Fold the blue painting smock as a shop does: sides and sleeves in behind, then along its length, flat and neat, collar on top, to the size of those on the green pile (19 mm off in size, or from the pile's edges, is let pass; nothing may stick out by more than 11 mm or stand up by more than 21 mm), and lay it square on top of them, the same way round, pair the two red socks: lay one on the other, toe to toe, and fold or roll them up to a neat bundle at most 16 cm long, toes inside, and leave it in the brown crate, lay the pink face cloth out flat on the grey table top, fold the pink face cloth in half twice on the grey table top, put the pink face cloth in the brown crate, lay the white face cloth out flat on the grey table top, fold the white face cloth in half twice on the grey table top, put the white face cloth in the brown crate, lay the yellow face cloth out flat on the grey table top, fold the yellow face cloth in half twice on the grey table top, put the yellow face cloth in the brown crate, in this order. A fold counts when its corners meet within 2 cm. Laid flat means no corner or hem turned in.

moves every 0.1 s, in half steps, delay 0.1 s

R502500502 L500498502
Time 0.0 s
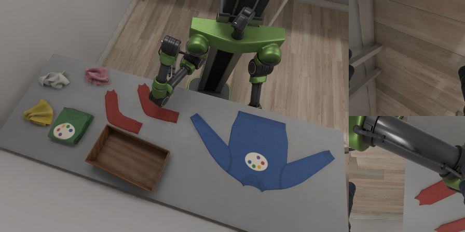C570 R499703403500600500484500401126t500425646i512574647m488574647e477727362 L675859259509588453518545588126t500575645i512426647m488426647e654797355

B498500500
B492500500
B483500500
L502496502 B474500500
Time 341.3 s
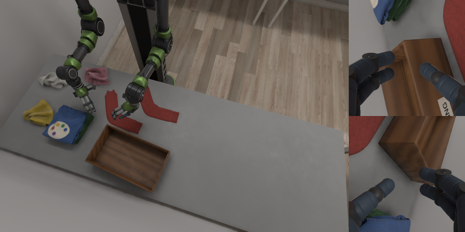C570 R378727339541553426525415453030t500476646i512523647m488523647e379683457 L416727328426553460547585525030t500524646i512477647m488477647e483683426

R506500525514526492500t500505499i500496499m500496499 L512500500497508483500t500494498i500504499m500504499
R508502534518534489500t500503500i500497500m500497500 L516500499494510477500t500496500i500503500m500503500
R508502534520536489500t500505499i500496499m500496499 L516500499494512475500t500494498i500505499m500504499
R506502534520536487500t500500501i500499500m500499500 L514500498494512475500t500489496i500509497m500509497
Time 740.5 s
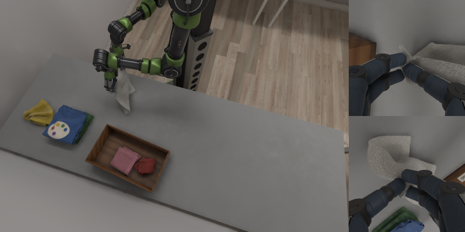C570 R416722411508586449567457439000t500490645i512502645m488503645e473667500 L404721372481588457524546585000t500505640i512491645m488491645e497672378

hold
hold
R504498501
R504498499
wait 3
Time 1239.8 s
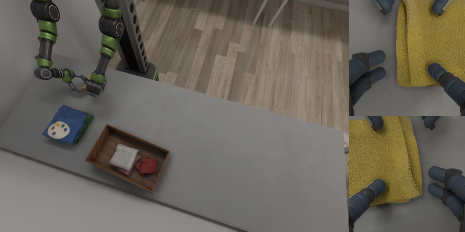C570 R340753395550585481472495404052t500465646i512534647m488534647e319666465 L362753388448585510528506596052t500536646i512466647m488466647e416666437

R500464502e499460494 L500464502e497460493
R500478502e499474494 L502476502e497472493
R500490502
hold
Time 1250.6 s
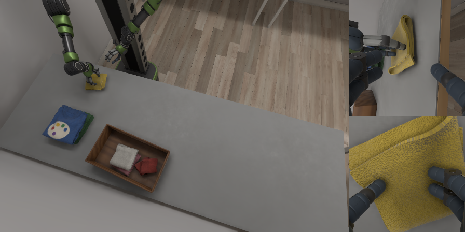C570 R358756411500600500472500404052t500465645i512534647m488534647e336663470 L384747445428535440512591539059t500539646i512462647m488462647e480655502

R501500508500480500500 L507500497
R503500509500480500500m500499500 L507498497502500498500
R502500511500480500500 L507498497502500498500
R502500511500480500500 L509498497
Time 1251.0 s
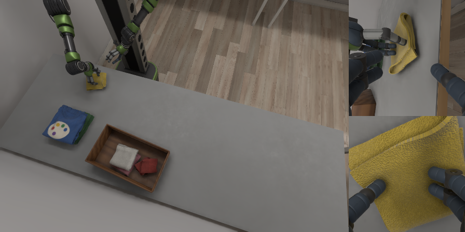C570 R358756412500600500485500401052t500465645i512534646m488534647e336663470 L385747444428536441512591540059t500539646i512462647m488462647e476655509

R500500510500480500500i500501501 L509500497502500500500
R500500510500480500500 L507500497
R502500513500480500500 L507498497502500498500
R502502513500480500500 L507498497502500498500
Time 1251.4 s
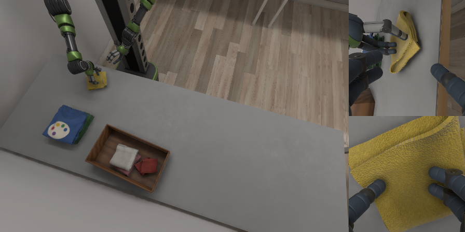C570 R359756414500600500497500400052t500465645i512535646m488534647e337663471 L387747443428536441512590541059t500539646i512462647m488462647e470654516

R502502513500480500500 L507498497
R502500511500480500500 L509500497502500500500
R502500513500480500500i500499500 L509500497502500500500
R502500513500480500500 L509500497504500499500
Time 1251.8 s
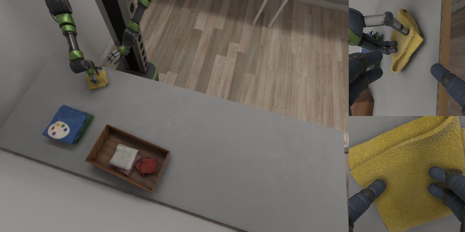C570 R359756415500600500510500400052t500465645i512535647m488534647e338663473 L388747443428537442512590542059t500539646i512462647m488462647e464654521

R502502513500480500500 L507500497
R504500511500480500500t500499501 L507498497
R504500511500480502500m500500501 L507498497502500500500
R502500511500480502500 L507498497
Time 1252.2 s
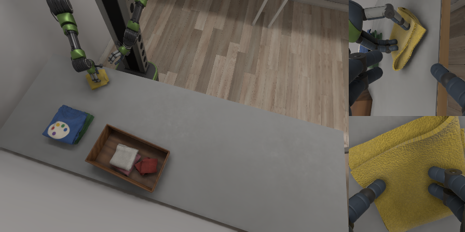C570 R360757417500600500522500402052t500465646i512534647m488534647e338664474 L390747442428539442513589544059t500539646i512462647m488462647e457654526

R502500513500480500500 L507500497
R502500514500480500500
R504502515500480500500 L502500500
R504502515500480500500t500500499m500500499
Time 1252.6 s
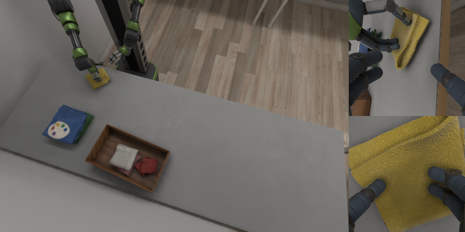C570 R360756420500600499535500406052t500465646i512534647m488534647e339665477 L391747441428539443513589545059t500539646i512462647m488462647e450654528

R506500515500478500500
R503500517500478500500
R503500517500478500500
R503502517500478500500t500499500
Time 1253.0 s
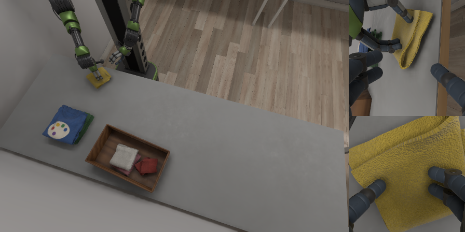C570 R361756422500600499546500411052t500465645i512534647m488534646e339666479 L391747441428539443513589545059t500539646i512462647m488462647e450654529

R506502515500478500500
R506500515500480500500
R504500515500480500500
R503500517500478500500
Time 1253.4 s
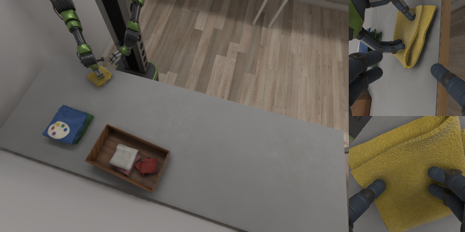C570 R362756424500600499557500418052t500465645i512534647m488534646e339667482 L391747441428539443513589545059t500539646i512462647m488462647e450654529

R503500517500478500500
R504500521500478500500
R507502528500478500500
R509502532500478500500t500499501
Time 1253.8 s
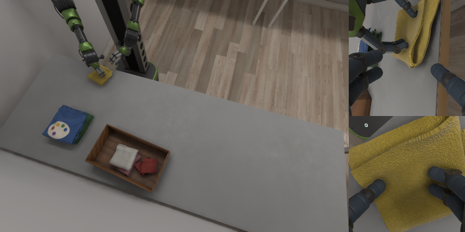C570 R363756427500600500568500427052t500465645i512534647m488534646e338668485 L391747441428539443513589545059t500539646i512462647m488462647e450654529

R509500530500480500500
R504500521500486500500m500500501
Ri500501500
hold
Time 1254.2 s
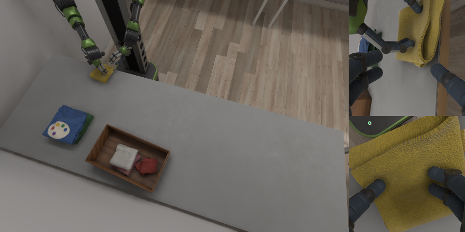C570 R364756432500600500576500435052t500464646i512534647m488534647e337669490 L391747441428539443513589545059t500539646i512462647m488462647e450654529

R500502502
hold
R499502504500498500500
R501500506500494500500
R504500513500490500500t500500499m500500499
R506502515500486500500
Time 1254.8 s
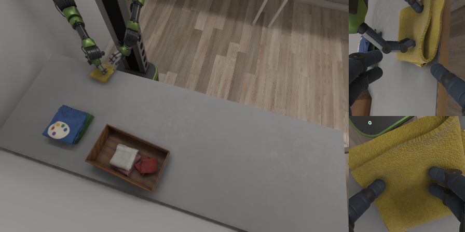C570 R364756432500600499577500436052t500465646i512534646m488534647e337669491 L391747441428539443513589545059t500539646i512462647m488462647e450654529

R505502517500486500500
R504500515500486500500
R504500515500486500500
hold
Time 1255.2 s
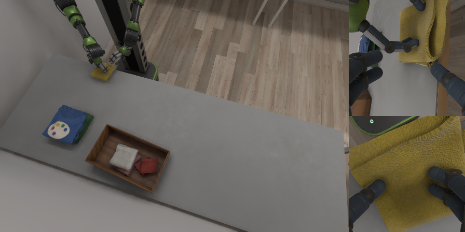C570 R365757435500600500582500442052t500465645i512534646m488534646e337669493 L391747441428539443513589545059t500539646i512462647m488462647e450654529

R501502506500494500500
Ri500500501
R500500502t500500501
R500500502m500500501
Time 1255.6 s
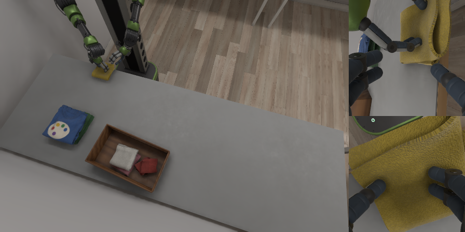C570 R365757436500600500584500447052t500465645i512534647m488534646e336670494 L391747441428539443513589545059t500539646i512462647m488462647e450654529

hold
R500492502495500495500
R500484502492500490500t500499500
R497478504488500488500i500501500
R497476504486500487500
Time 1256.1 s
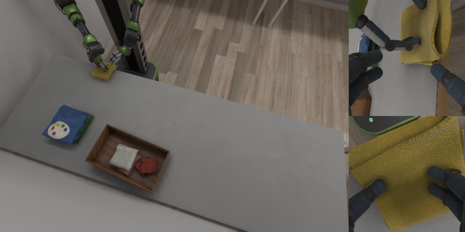C570 R365755436504600496584495447052t500465646i512534647m488534647e333671498 L391747441428539443513589545059t500539646i512462647m488462647e450654529

R498482502i500500499
hold
hold
hold
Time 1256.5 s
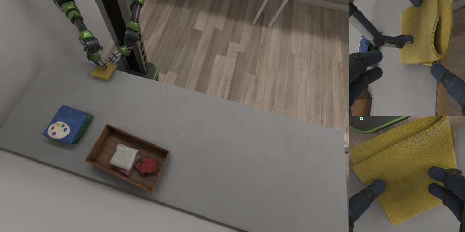C570 R365752436508599491584488447053t500464646i512534647m488534647e331671502 L391747441428539443513589544059t500539646i512462647m488462647e450654529

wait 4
R500500500
hold
hold
R496494499494512497500t500496499i500504500m500504499
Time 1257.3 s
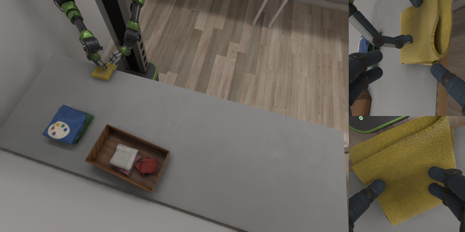C570 R365752436508599491584489447053t500464646i512534646m488534647e331671502 L391747441428539443513589545059t500539646i512462647m488462647e450654529

R494490501491524494500
R489488502489530494500t500497500
R491488503489532494500
R490486500487532494500
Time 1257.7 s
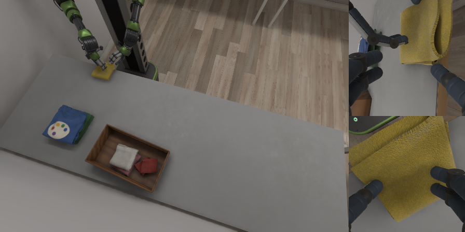C570 R365751436509599486577484439059t500461645i512537646m488537646e329671504 L391747441428539443513589545059t500539646i512462647m488462647e450654529

R492486501487532494500
R491486503489532494500
R492486501489532494500
R492488501489532494500
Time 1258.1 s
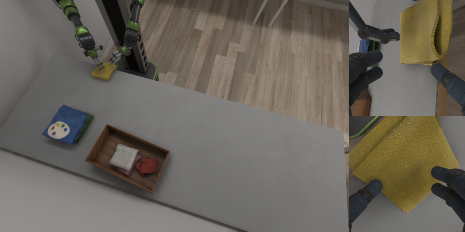C570 R363748436509597476561475425060t500461646i512538646m488538646e326671509 L391747441428539443513589545059t500539646i512462647m488462647e450654529

R492488501487532494500 L500498500502500498500
R491490505489532492500 L498498500504500499500
R491492507489532492500 L496498499507500497500
R490492508489532492500 L494498499507500497500
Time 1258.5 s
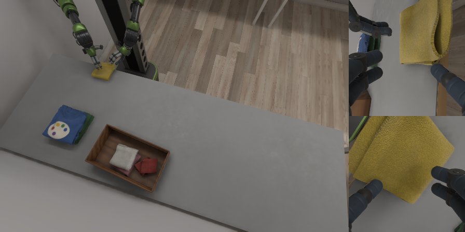C570 R362746436507594468546468417060t500461646i512538646m488538646e324671513 L391747441428540443513588546059t500539646i512462647m488462647e450654528

R490494510491532492500 L494498499507500497500
R492492511491532492500 L494498499507500497500
R492494511491532492500 L494498499507500497500
R492494509489532492500 L492498499509500497500
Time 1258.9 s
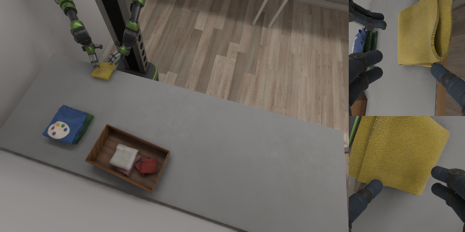C570 R360745437504592461524461411060t500461646i512538646m488538646e321671519 L390747441429544445515585550059t500539646i512462647m488462647e453655526

R490494510489532492500 L492498499508500499500
R490492508489532492500 L492498499508500499500
R492494511492528490500 L494498501509500497500
R495500515489518484500 L491500503511500496500
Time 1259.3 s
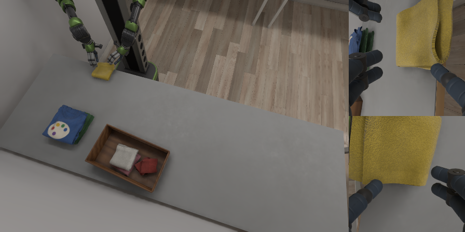C570 R358744439500589455507455411060t500461646i512538646m488538646e319670523 L388746441429547447515583553059t500539646i512462647m488462647e454656525

R499508520488508478500 L487504504513500496500
R502512525484500473500 L485506504513500494500
R504512525484498473500 L485506506515502494500
R503512527484496473500 L485504506515500494500
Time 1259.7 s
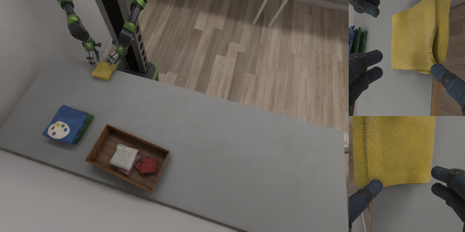C570 R358744441507585449494449414060t500461646i512538646m488538646e316668530 L387747441431553451517579559059t500539646i512462647m488462647e457657522

R503512527484496473500 L485504506517500495500
R503512527483496471500 L485504506517500497500
R503514527483496471500 L485506506517500497500
R502514525485496471500 L485506506517500495500
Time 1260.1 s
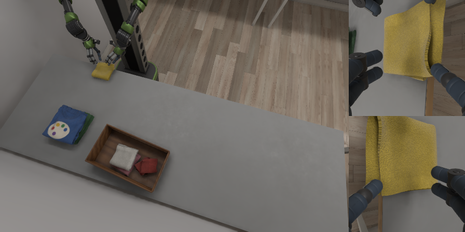C570 R359747446525576440485442420060t500461646i512538646m488538646e314664543 L384748443432560457520571568059t500539646i512462647m488462647e458659517

R504514525484498475500 L485508506515500494500
R504522521487498483500 L490518508509502497500
R505534519491500492500 L496532513502502500500
R506540515494500499500 L499540516496500501500
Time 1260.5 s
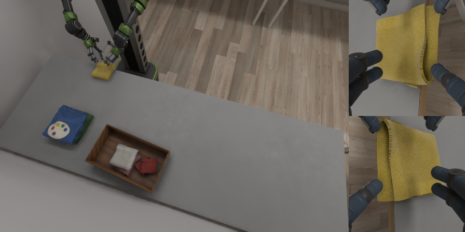C570 R360749450535567435478438425060t500461646i512538646m488538646e316662547 L381750444434565462521565573059t500539646i512462647m488462647e458660514

R506542515494500501500 L501542516493500503500
R505532509487500504500 L502532511487500504500
R501522504479500506500 L501520504481500505500
R500516502474500508500 L500512502477500506500
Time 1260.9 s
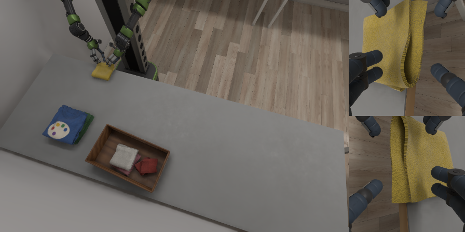C570 R361756452535564431478434428060t500461646i512538646m488538646e313662546 L381757446433562459521568570059t500539646i512462647m488462647e460661511

R498512500472500509500 L500510500476500508500
R498512500472500509500 L500510500476500508500
R500510498472500507500 L500510498476500508500
R500506498481500505500
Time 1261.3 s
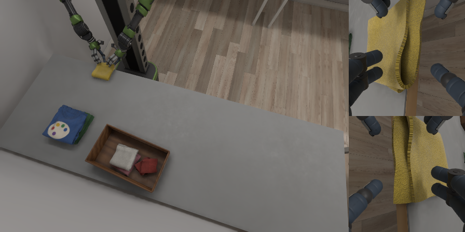C570 R361759452532553421482422440060t500461646i512538646m488538646e306662544 L381759446430553451518578560059t500539646i512462647m488462647e465660508

L500504500491500503500
R500500500
hold
hold
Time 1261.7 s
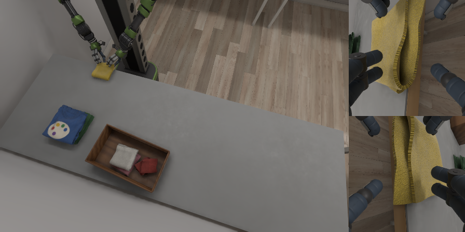C570 R361759452531547417484417447060t500461646i512538646m488538646e303662542 L381760446429547447516583553059t500539646i512462647m488462647e467660505

R498504500491500505500 L502504498489500502500
R498508498481500507500 L502508498481500505500
R498510498474500508500 L500510498474500508500
R501508496472500507500 L500508498472500507500
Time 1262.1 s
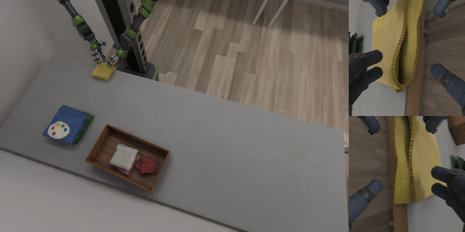C570 R360760452529544415486414451060t500461646i512538646m488538646e301662540 L381760446429544445515586549059t500539646i512462647m488462647e469660503

R500506498477500506500 L500506498476500508500
R500504498479500504500 L498504500481500507500e511506439
R500504498483500505500 L500504500483498505500e504506442
R500504500485500504500 L498502502485500506500
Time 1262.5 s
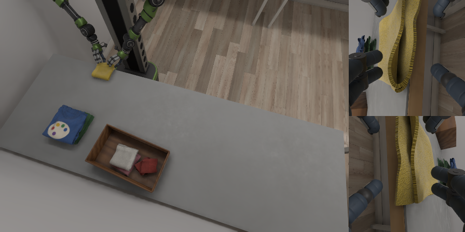C570 R360761451528531409490407464060t500461646i512538646m488538646e298664532 L381761445427532440511593536059t500539646i512462647m488462647e472661493

hold
hold
hold
R500498500 L500498500
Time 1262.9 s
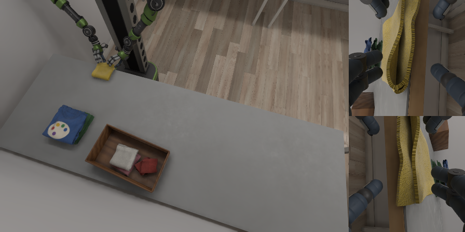C570 R360761451528526408491405471060t500461646i512538646m488538646e297664528 L381762445426526438509595529059t500539646i512462647m488462647e472662486

hold
hold
Rt500505500i500495500m500495500 Lt500495500i500505500m500505500
hold
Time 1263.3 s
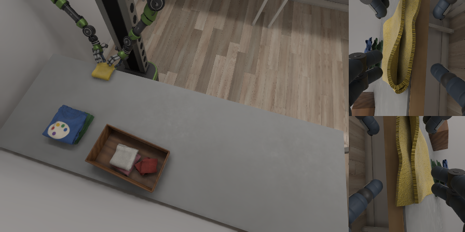C570 R360761451528526408491405471059t500461646i512537646m488538646e297664528 L381761445426526438509595529058t500538646i512463647m488463647e472662486

Rt500505500i500495500 Lt500495500i500505500m500505500
Rt500505500i500495500m500495500 L500500502t500495500i500505500m500505500
Rt500505500i500495500m500495500 Lt500495500i500505500m500505500
Rt500505500i500495500 Lt500495500i500505500m500505500
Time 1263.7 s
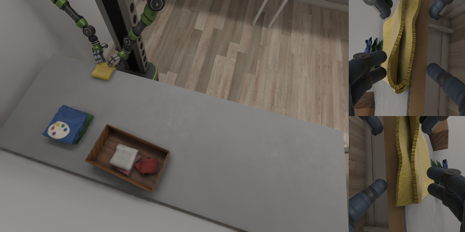C570 R360761451528526408491405471048t500467646i512532647m488532646e297664528 L381761445426526438509595529048t500533646i512468647m488468647e472662486

Rt500505500i500495500m500495500 Lt500495500i500506500m500505500
Rt500505500i500495500m500496500 Lt500494500i500506500m500505500
Rt500506500i500495500m500496500 Lt500494500i500506500m500505500
Rt500505500i500495500m500496500 Lt500494500i500506500m500505500
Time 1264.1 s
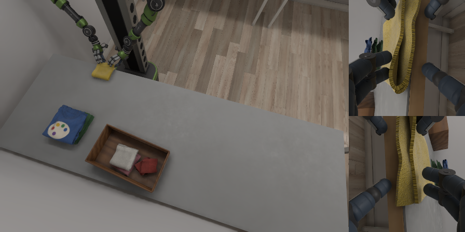C570 R360761451528526408491405471037t500473646i512526647m488527646e297664528 L381761445426526438509595529035t500526646i512474647m488474647e472662486

Rt500505500i500495500m500496500 Lt500494500i500506500m500505500
Rt500505500i500495500m500496500 Lt500494500i500506500m500505500
Rt500505500i500495500m500496500 Lt500494500i500506500m500505500
Rt500505500i500495500m500496500 Lt500494500i500506500m500505500
